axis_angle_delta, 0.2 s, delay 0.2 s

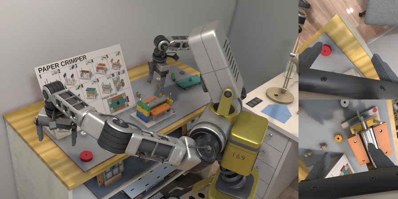R 422 -272 154, 1 1 -100, -85 52 0, 83. L 538 324 170, 0 0 -100, 94 34 0, 110. Base. Camera -97 1053 1016, 31 -77 -56, -89 -44 10

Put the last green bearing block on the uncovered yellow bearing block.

right position: 0.7 -9.6 -1.0; rotation: -0.02 0.04 -1.00 8.5
left position: 0.0 0.0 0.0
base: 0.0 0.0 0.0
